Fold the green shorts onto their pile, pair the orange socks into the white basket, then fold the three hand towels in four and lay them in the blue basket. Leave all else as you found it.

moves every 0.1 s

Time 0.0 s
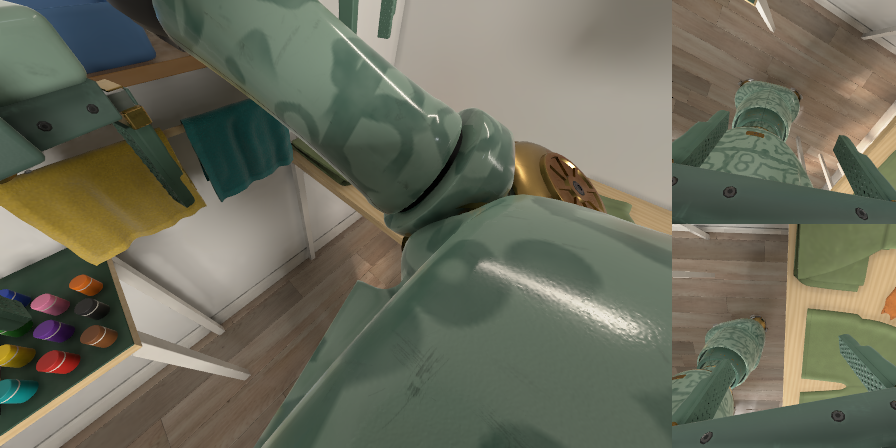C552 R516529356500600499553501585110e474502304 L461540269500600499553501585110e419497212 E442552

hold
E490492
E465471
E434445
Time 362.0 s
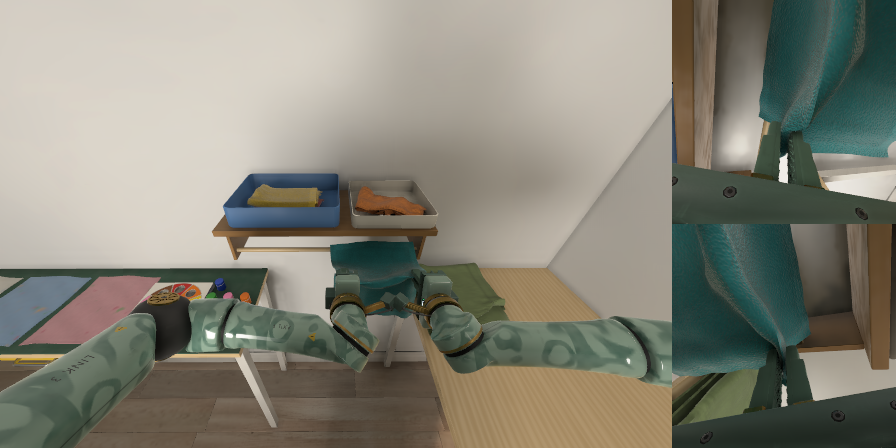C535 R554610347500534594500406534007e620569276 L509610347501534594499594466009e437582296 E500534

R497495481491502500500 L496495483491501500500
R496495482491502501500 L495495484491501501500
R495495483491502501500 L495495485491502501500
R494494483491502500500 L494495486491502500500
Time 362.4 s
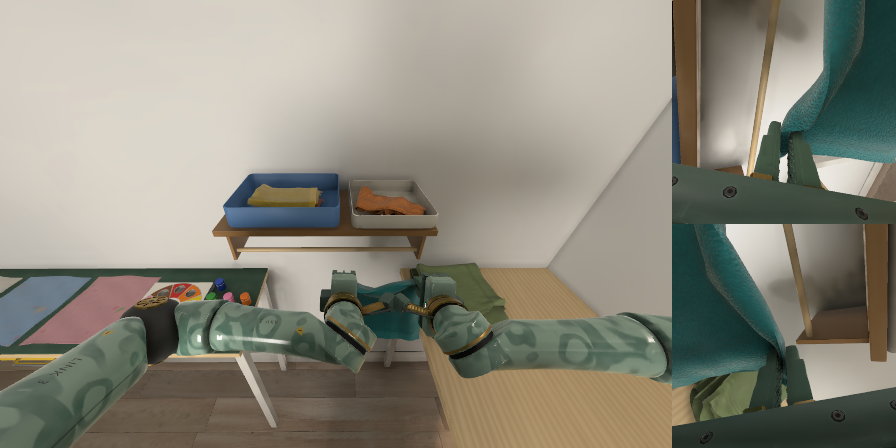C535 R553608339502546589502411546007e620567276 L507608340503546589498589454009e434583295 E500534

R493494484491502500500 L492494486491501500500e492498499
R492494485491502500500 L492494487491501500500
R492494485491501500500 L491494488491501501500
R491494486491501501500 L490494489491501501500
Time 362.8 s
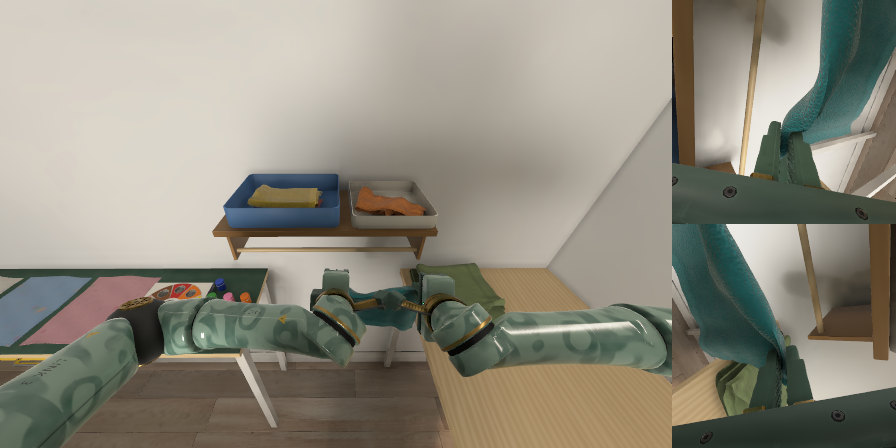C535 R550606332504558581503419558007e618566279 L504606334504558581496581442009e430583294 E500534

R491493487491502501500 L490493490491501500500
R490493489491502500500e489492513 L490493492491501500500
R490494491492502500500e489491513 L490494494492501500500
R492495492493502500500 L491495496493501500500
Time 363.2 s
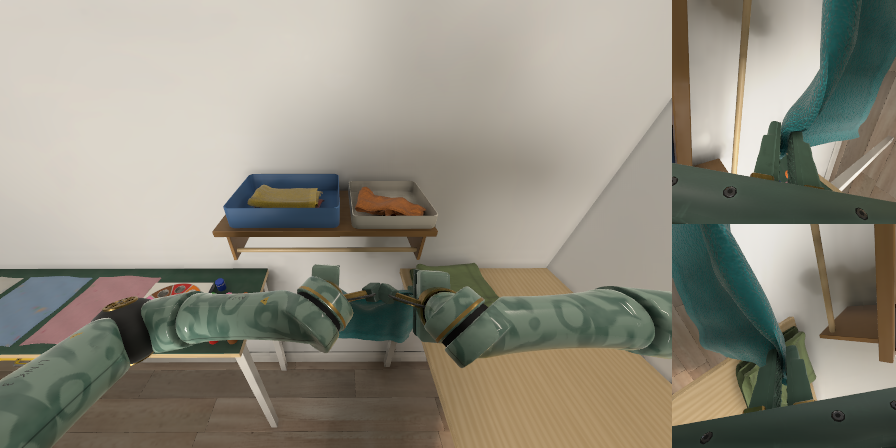C535 R545604327505568573506427568007e614564284 L499604330506568573495573432009e426582294 E500534

R494495494494501500500 L493495496495501500500
R495496496496501500500 L495496497496501501500
R496498497497501500500 L496497499497501501500
hold
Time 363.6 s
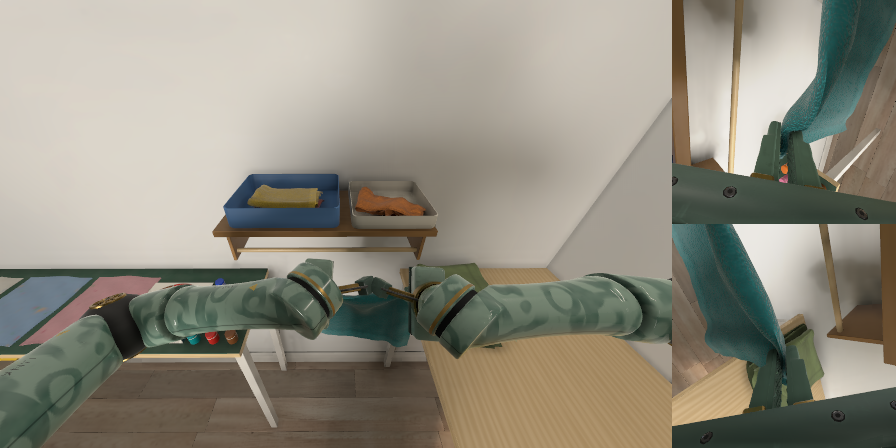C535 R543602325507573568507431572007e611562287 L497602329506573568493569428009e423580294 E500534

hold
L500500499
hold
hold
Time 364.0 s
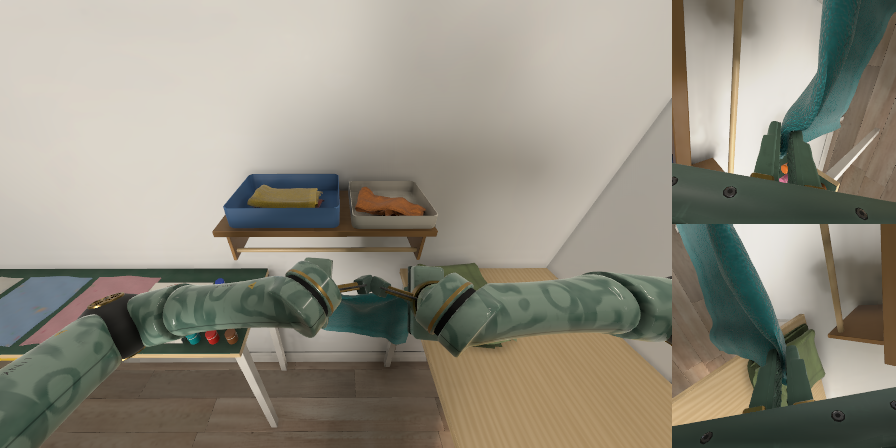C535 R543602325507573568507432573007e611562287 L497602329506573568493568427009e423580294 E500534

hold
hold
R500499499
hold
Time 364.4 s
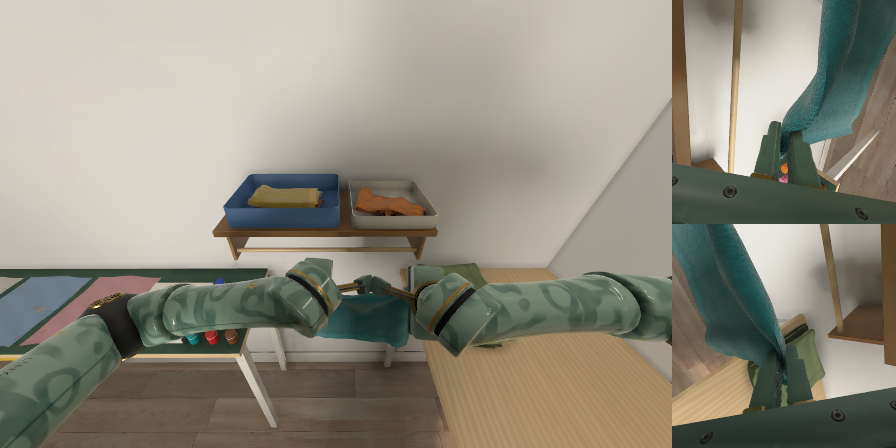C535 R543602325507573568507432573007e611562287 L497602329506573568493568427009e423580294 E500534

hold
hold
hold
hold
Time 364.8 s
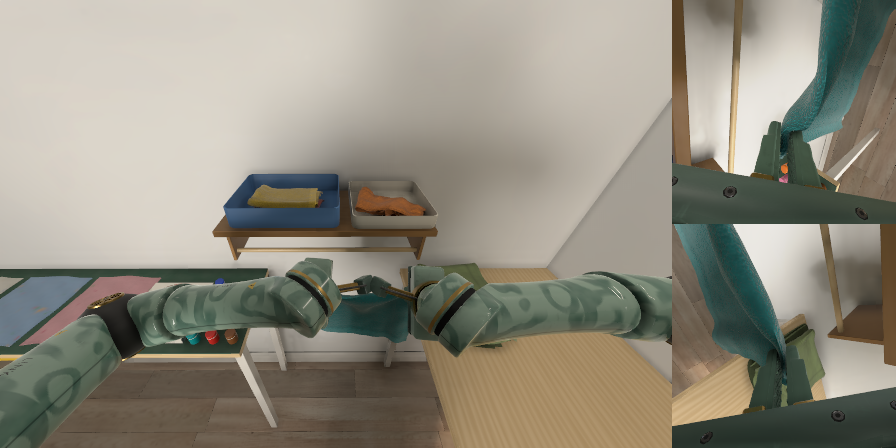C535 R543602325507573568507432573007e611562287 L497602329506573568493568427009e423580294 E500534

hold
hold
hold
hold
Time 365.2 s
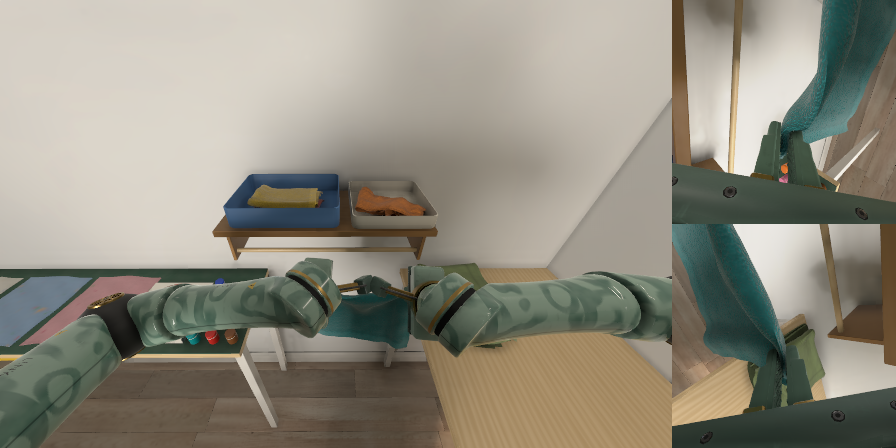C535 R543602325507573568507432573007e611562287 L497602329506573568493568427009e423580294 E500534

hold
hold
hold
hold
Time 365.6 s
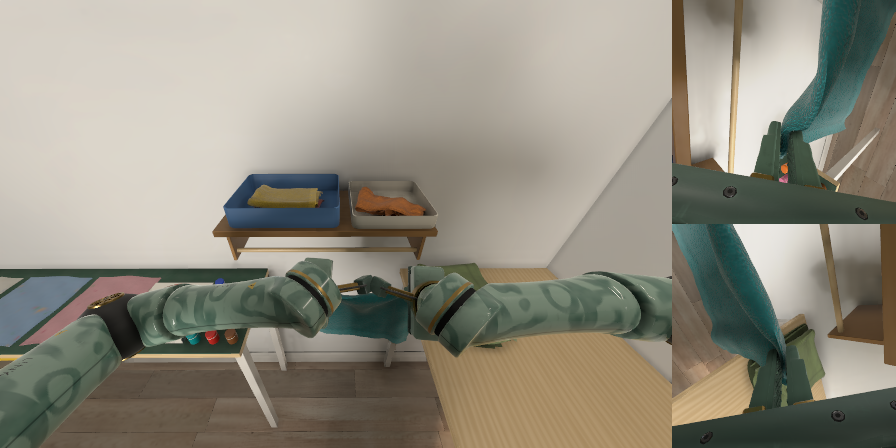C535 R543602325507573568507432573007e611562287 L497602329506573568493568427009e423580294 E500534

hold
hold
hold
hold
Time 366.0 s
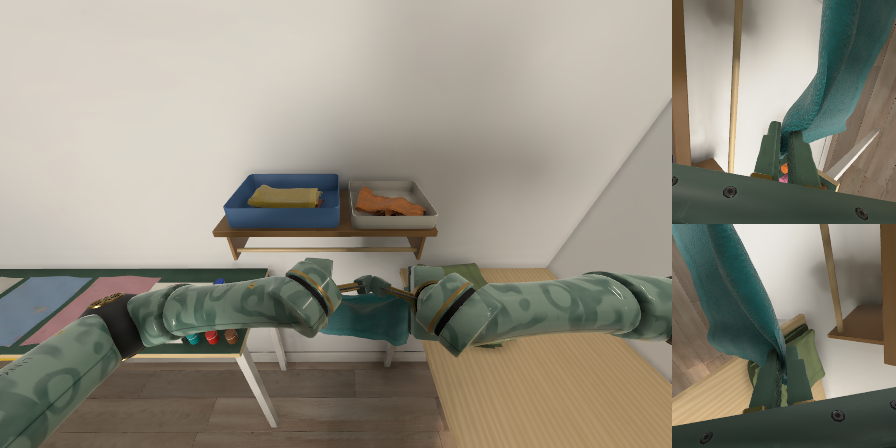C535 R543602325507573568507432573007e611562287 L497602329506573568493568427009e423580294 E500534

hold
hold
B500500499
B500500494
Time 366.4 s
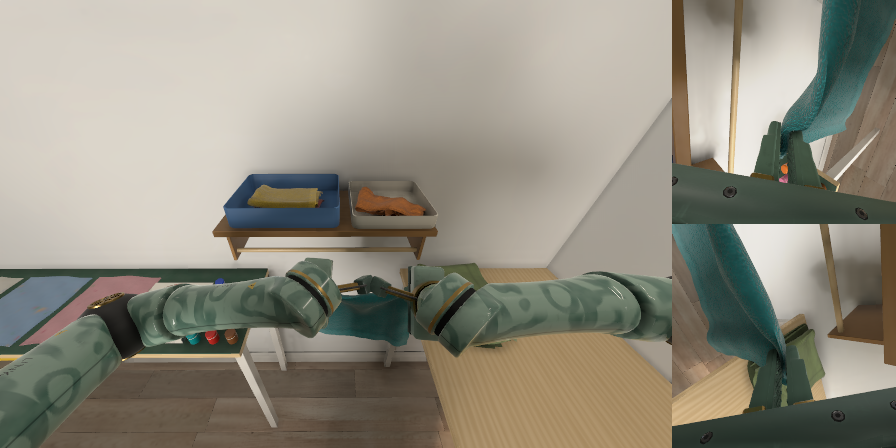C535 R543602325507573568507432573007e611562287 L497602329506573568493568427009e423580294 E500534

B500500485
B499499475
B499499466
B499499458
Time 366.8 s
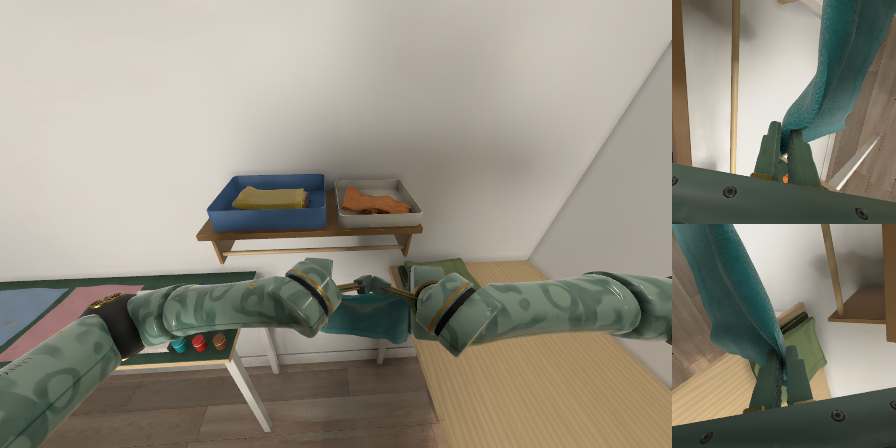C535 R543602325507573568507432573007e611562287 L497602329506573568493568427009e423580294 E500534

B498499450
B498499443
B498499436
B498499431
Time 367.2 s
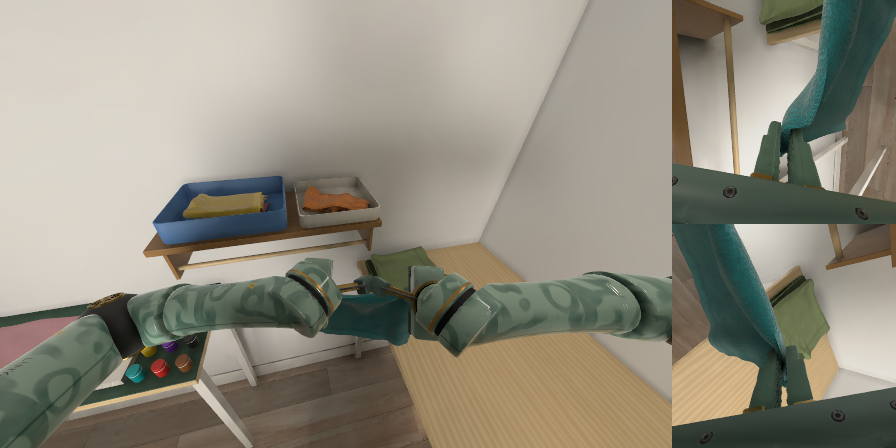C535 R543602325507573568507432573007e611562287 L497602329506573568493568427009e423580294 E500534

B498498427
B498498423
B497498421
B497499419
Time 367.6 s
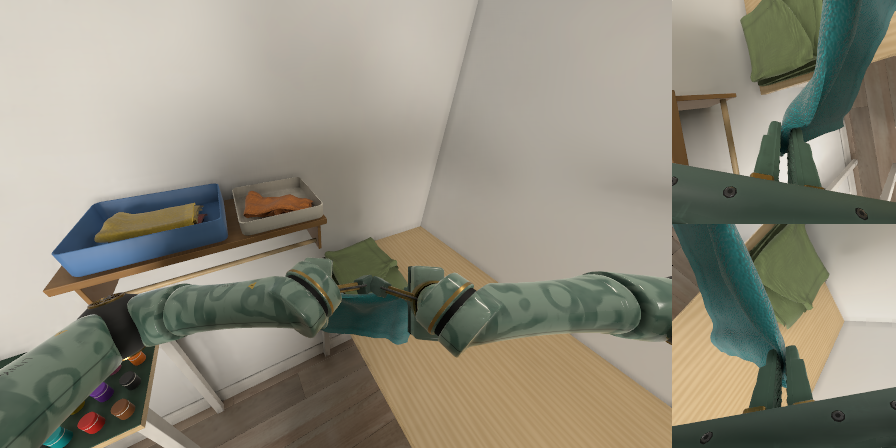C535 R543602325507573568507432573007e611562287 L497602329506573568493568427009e423580294 E500534

B498499419
B498498421
B498498423
B498498426
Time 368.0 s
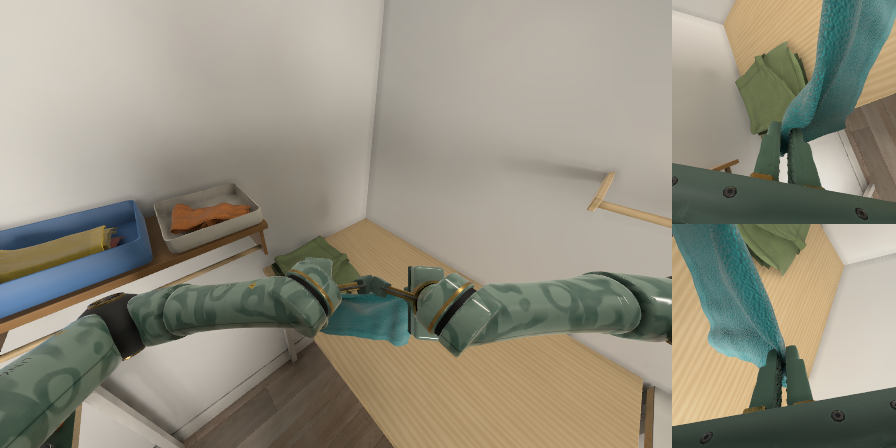C535 R543602325507573568507432573007e613562284 L497602329506573568493568427009e426580296 E500534

B498499430
B497499436
B498499442
B499499448
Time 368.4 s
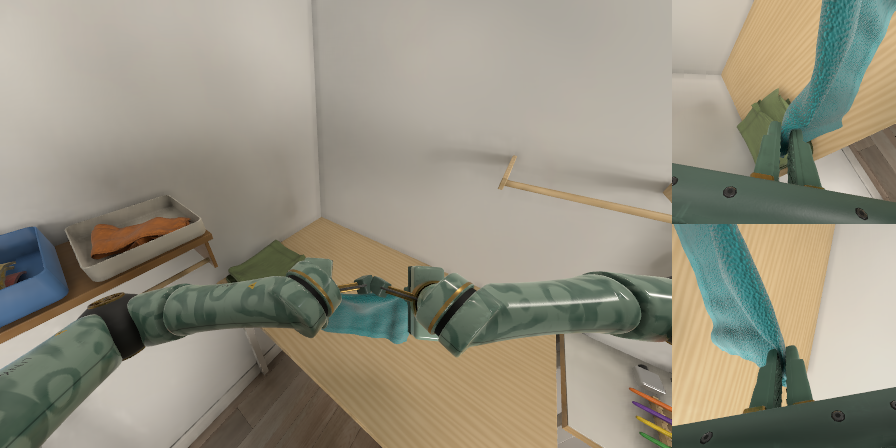C535 R543602325507573568507432573007e611562287 L497602329506573568493568427009e423580294 E500534

B499499457
B499499466
B499499475
B499499483
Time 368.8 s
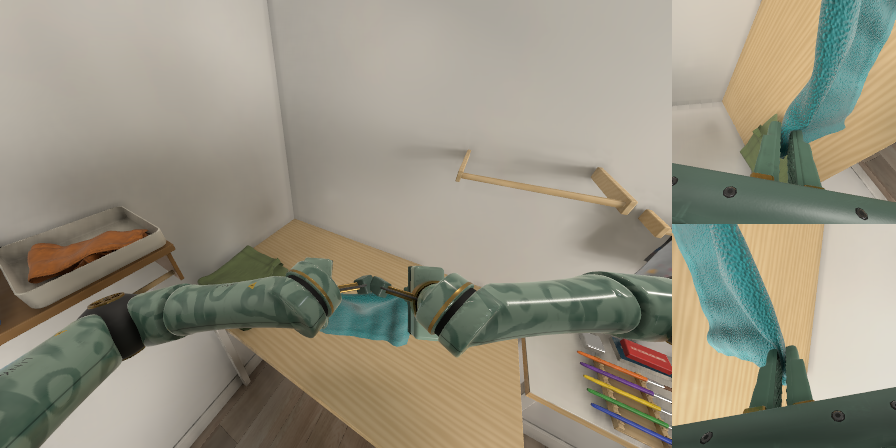C535 R543602325506573568507432573007e611562287 L497602329506573568493568427009e423580294 E500534

hold
hold
hold
hold
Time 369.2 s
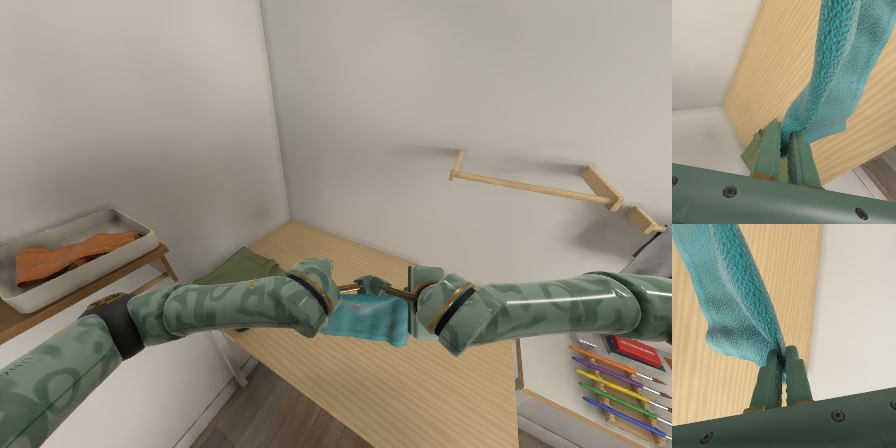C535 R543602325507573568507432573007e611562287 L497602329506573568493568427009e423580294 E500534

hold
hold
hold
E497505
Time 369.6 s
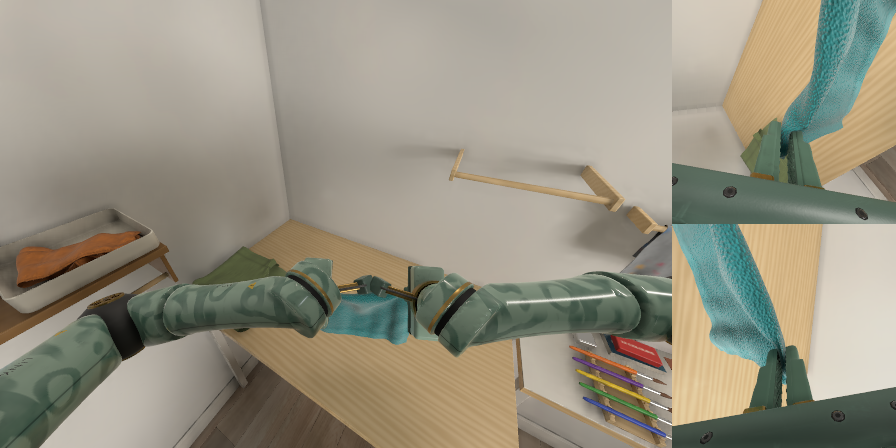C535 R543602325507573568507432573007e611562287 L497602329506573568493568427009e423580294 E500534

E483524
E464551
E448572
E447573
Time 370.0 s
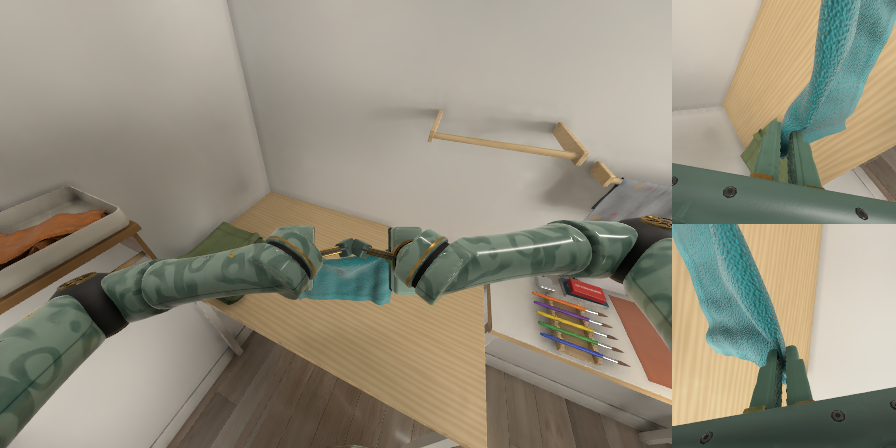C544 R531598330499573568498432573007e603558300 L484598329498573568501568427009e416576285 E493544

E462552
hold
hold
hold
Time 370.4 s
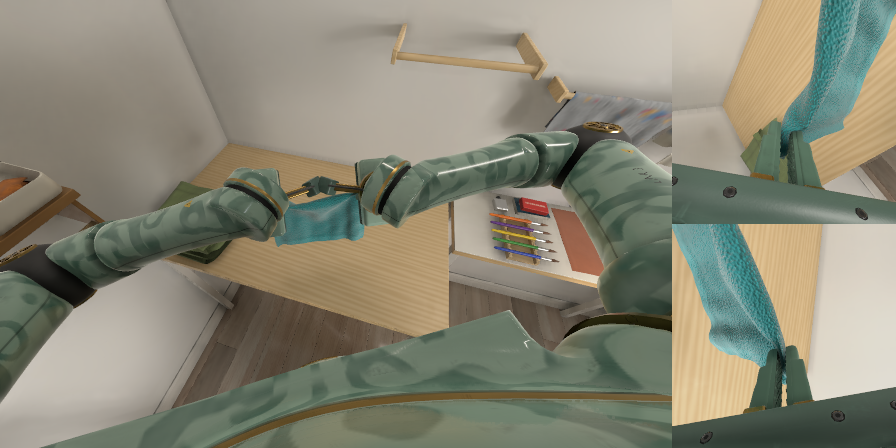C554 R517594335490573568489432572007e593554315 L471594328489573568511568428009e409572276 E486554

hold
hold
hold
hold
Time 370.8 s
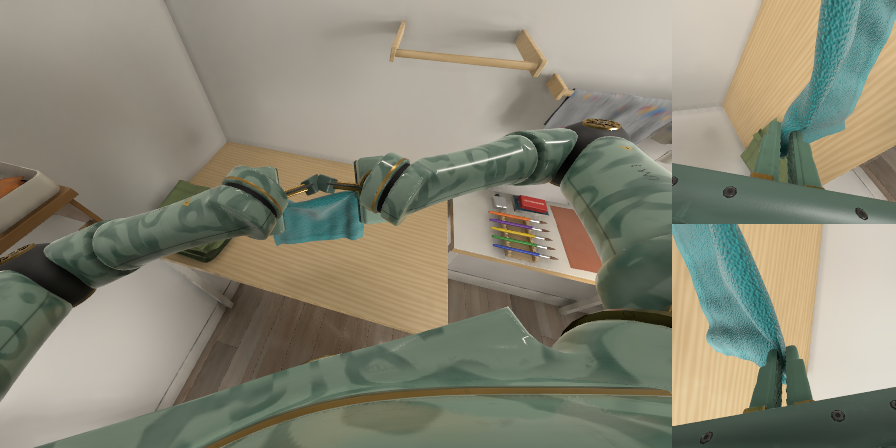C555 R517594335490573568489432572007e592553315 L471594328489573568511568428009e409572275 E486554

R502501500500502500500 L502501503500502500500
R504503501499504500500 L505503507500504500500
R507505502499506500500 L508505512499506500500
R509506503499507501500 L510506515499508500500
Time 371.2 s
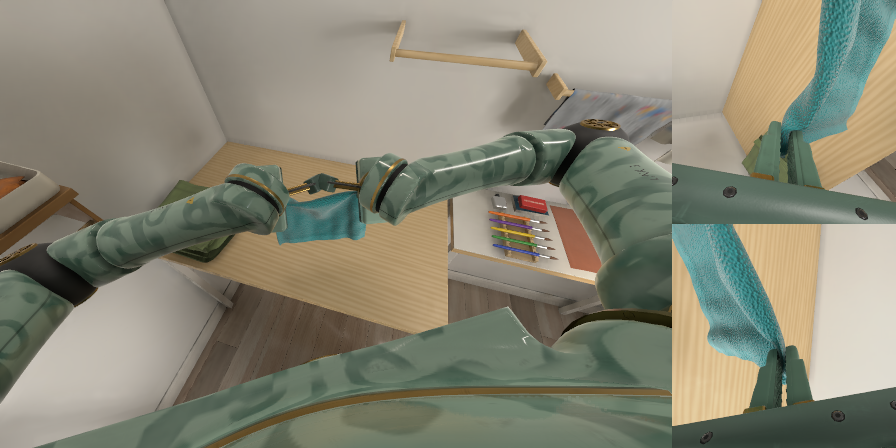C555 R519595335493574567492432573006e592554315 L473595331493573567507568427009e409572276 E486554

R512508504499510501500 L513508519499510500500
R514510504498512500500 L515509522498511500500
R514511504498513500500 L517510525498513500500
R515511505498514501500 L519511527498514500500
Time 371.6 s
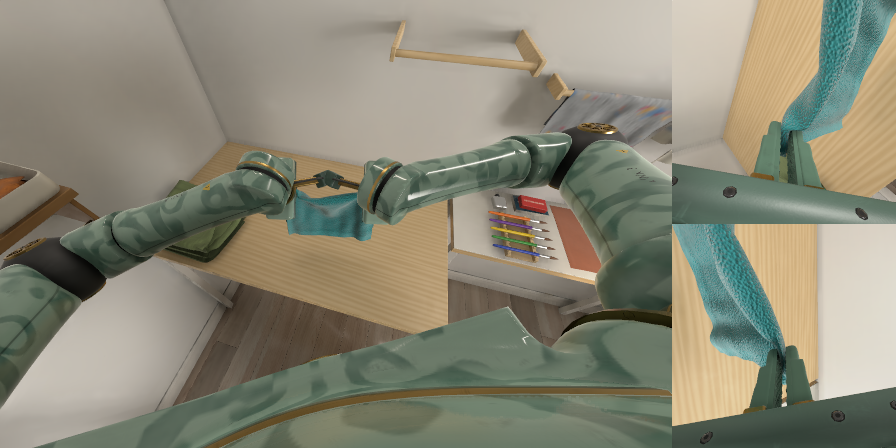C555 R524599337504575566505434575006e593555315 L480600340503576565495566425009e412571278 E486554

R516512505498514501500 L519512527499515500500
R517512505498514500500 L519512527499515500500
R517512504498514500500 L519511527498514500500
R516511504498514501500 L519511527498514500500
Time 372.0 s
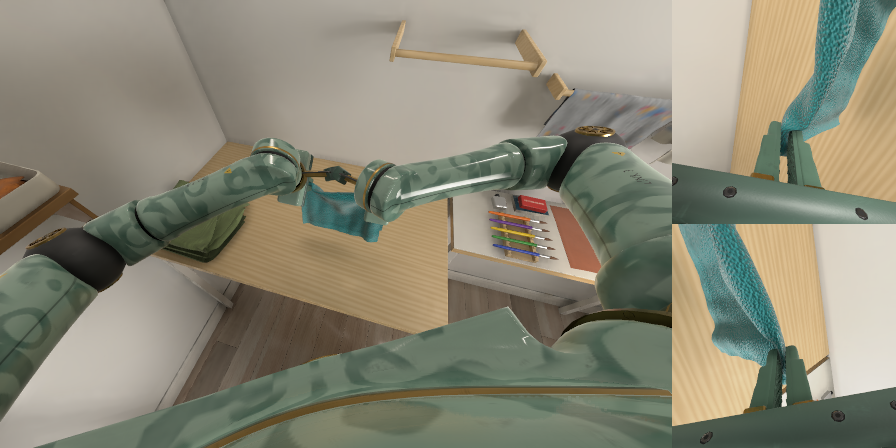C555 R531605339517577561522436574006e593556314 L488605352516578561478563426009e418570281 E486554

R515511504498513501500 L518511525498514500500
R514511504498512500500 L516510523498513500500
R512509503498511500500 L514508519499511499500
R509506502499509500500 L511506516500509499500
